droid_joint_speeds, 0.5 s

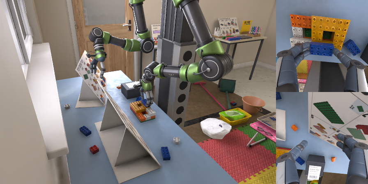R joints 4 -21 132 40 -109 80, 340 -169 207, 21 -1 -98, 27 -96 6, 78, tips 0 -48 146, 12 47 147, -12 47 147. L joints -71 -44 121 17 -41 153, 112 68 74, 1 2 -100, 1 -100 -2, 58, tips 0 36 145, 12 -39 146, -12 -39 147. Torso joints 705. Base. Camera 571 933 660, -38 -80 -47, -91 42 1

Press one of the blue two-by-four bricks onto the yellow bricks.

[0.00, 0.00, 0.00, 0.00, 0.00, 0.00, 0.38, 0.000, 0.000, 0.000, 0.000, 0.000, 0.000, 0.000, 0.000, 0.000, 0.02, 0.03, -0.12, 0.06, 0.08, -0.08, 0.66, 0.000, 0.000, 0.000, 0.000, 0.000, 0.000, 0.000, 0.000, 0.000, -0.001, 0.000, 0.000, 0.000]
